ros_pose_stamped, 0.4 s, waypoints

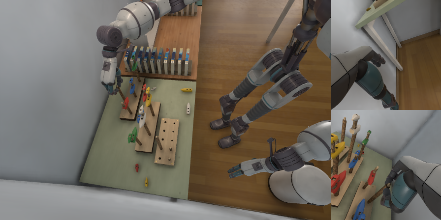R 775 -139 954, 3 5 -100, 57 82 6, 2, tips 24 40 133, 27 70 135, 9 55 79. L 249 382 652, 0 0 -100, -100 0 0, 119, tips 21 14 152, 30 -130 154, 6 -130 154. Base. Camera 622 402 1627, -6 -46 -89, -96 28 -8
right_pose: {position: {x: 0.7746, y: -0.1388, z: 0.9535}, orientation: {x: 0.301, y: 0.953, z: 0.030, w: 0.008}}
right_gripper: {position: 0.0017}
right_thumb: {thumb_x: 0.0237, thumb_y: 0.0403, thumb_z: 0.1329}
right_index: {index_x: 0.0272, index_y: 0.0698, index_z: 0.1351}
right_middle: {middle_x: 0.0088, middle_y: 0.0550, middle_z: 0.0794}
left_pose: {position: {x: 0.2488, y: 0.3822, z: 0.6523}, orientation: {x: 0.707, y: -0.707, z: 0.000, w: 0.000}}
left_gripper: {position: 0.1190}
left_thumb: {thumb_x: 0.0214, thumb_y: 0.0136, thumb_z: 0.1519}
left_index: {index_x: 0.0299, index_y: -0.1296, index_z: 0.1536}
left_middle: {middle_x: 0.0058, middle_y: -0.1302, middle_z: 0.1545}
base: {forward: 0.0000, left: 0.0000, turn_left: 0.000}

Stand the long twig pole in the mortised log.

right_pose: {position: {x: 0.7769, y: -0.1409, z: 0.9435}, orientation: {x: 0.301, y: 0.953, z: 0.035, w: 0.001}}
right_gripper: {position: 0.0000}
right_thumb: {thumb_x: 0.0250, thumb_y: 0.0481, thumb_z: 0.1298}
right_index: {index_x: 0.0286, index_y: 0.0636, index_z: 0.1325}
right_middle: {middle_x: 0.0088, middle_y: 0.0550, middle_z: 0.0793}
left_pose: {position: {x: 0.2492, y: 0.3822, z: 0.6524}, orientation: {x: 0.707, y: -0.707, z: 0.000, w: 0.000}}
left_thumb: {thumb_x: 0.0214, thumb_y: 0.0135, thumb_z: 0.1519}
left_index: {index_x: 0.0300, index_y: -0.1295, index_z: 0.1536}
left_middle: {middle_x: 0.0058, middle_y: -0.1301, middle_z: 0.1545}
base: {forward: -0.0001, left: -0.0001, turn_left: 0.000}
